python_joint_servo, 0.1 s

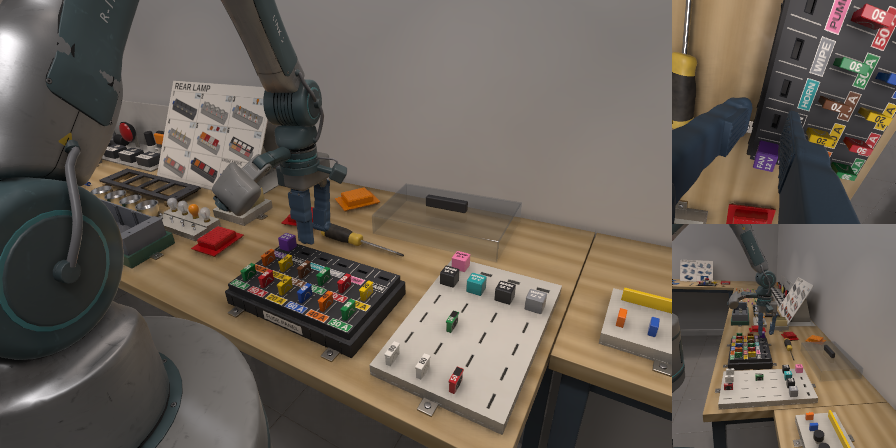R joints 7 39 113 2 30 -77, 519 -58 70, -4 2 -100, -93 37 4, 33. Torso joints 287. Base. Camera -175 -318 504, 84 24 -49, 23 -97 -9
arm.servo_j([0.126, 0.685, 1.965, 0.031, 0.530, -1.340])
arm.gripper.move(0.033)
torso.move(0.287)
base.move(0.000, 0.000, 0.000)

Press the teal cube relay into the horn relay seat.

arm.servo_j([0.251, 0.695, 1.963, 0.014, 0.524, -1.449])
